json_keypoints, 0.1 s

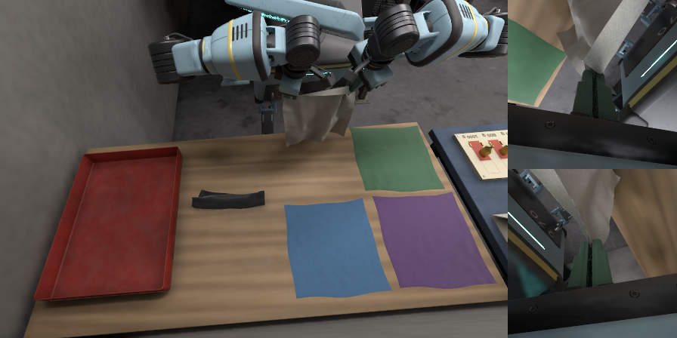R 331 -90 1109, -34 -1 -94, 88 -35 -32, 3. L 329 99 1112, -34 -1 -94, -88 -35 32, 3. Base. Camera 862 -209 1597, -51 0 -86, 7 100 -4
{"right": {"points": [372.1, -88.8, 1221.6, 320.9, -86.1, 1112.5, 340.9, -93.9, 1105.2]}, "left": {"points": [369.6, 100.2, 1225.5, 319.2, 95.2, 1116.1, 339.3, 103.1, 1108.8]}, "base": [0.0, 0.0, 0.000]}

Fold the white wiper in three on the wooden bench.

{"right": {"points": [372.1, -89.0, 1221.4, 320.1, -85.8, 1112.6, 341.9, -94.3, 1104.8]}, "left": {"points": [369.6, 100.1, 1225.3, 318.6, 94.9, 1116.1, 340.1, 103.3, 1108.4]}, "base": [0.0, -0.1, 0.000]}
